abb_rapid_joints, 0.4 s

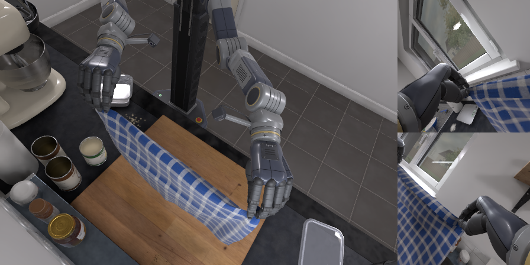R joints -32 95 -84 20 33 -25 54, 703 311 1267, 60 37 -71, 61 37 70, 0, tips 16 42 122, 20 57 126, 4 55 126, -12 49 122, -28 50 109. L joints 45 87 -8 20 32 -29 -23, 706 714 1267, 59 35 -73, -63 -37 -68, 0, tips 15 -39 124, 21 -53 126, 4 -51 125, -13 -47 122, -27 -49 110. Torso joints 655. Camera 918 659 1754, -50 -23 -83, -57 81 12
T_ROB_R: MoveAbsJ [-31.8,95.2,-84.1,19.9,32.6,-25.3,54.4], vmax, fine, tool0;
T_ROB_R: g_MoveTo 0.0;
T_ROB_R: Set_thumb [16.2,41.9,122.5];
T_ROB_R: Set_index [20.2,56.9,125.8];
T_ROB_R: Set_middle [4.5,55.0,125.9];
T_ROB_R: Set_ring [-12.4,48.6,121.6];
T_ROB_R: Set_little [-27.9,50.4,108.9];
T_ROB_L: MoveAbsJ [44.9,86.7,-7.7,20.4,31.8,-28.9,-23.1], vmax, fine, tool0;
T_ROB_L: g_MoveTo 0.0;
T_ROB_L: Set_thumb [15.5,-39.0,123.9];
T_ROB_L: Set_index [20.8,-53.2,125.9];
T_ROB_L: Set_middle [4.0,-51.2,124.9];
T_ROB_L: Set_ring [-12.7,-47.0,121.8];
T_ROB_L: Set_little [-27.4,-49.3,109.6];
Set_torso [655.0];

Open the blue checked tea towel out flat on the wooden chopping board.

T_ROB_R: MoveAbsJ [-29.5,92.7,-86.5,28.0,35.1,-32.7,55.9], vmax, fine, tool0;
T_ROB_R: Set_thumb [18.3,63.7,112.3];
T_ROB_R: Set_index [19.7,39.7,118.6];
T_ROB_R: Set_middle [4.8,46.1,121.6];
T_ROB_R: Set_little [-27.8,50.3,108.9];
T_ROB_L: MoveAbsJ [47.9,78.0,-8.3,31.3,29.4,-37.0,-20.3], vmax, fine, tool0;
T_ROB_L: Set_thumb [17.3,-57.6,116.6];
T_ROB_L: Set_index [19.9,-41.0,120.8];
T_ROB_L: Set_middle [4.7,-46.2,123.1];
T_ROB_L: Set_ring [-12.7,-47.4,121.8];
T_ROB_L: Set_little [-27.2,-50.0,109.6];
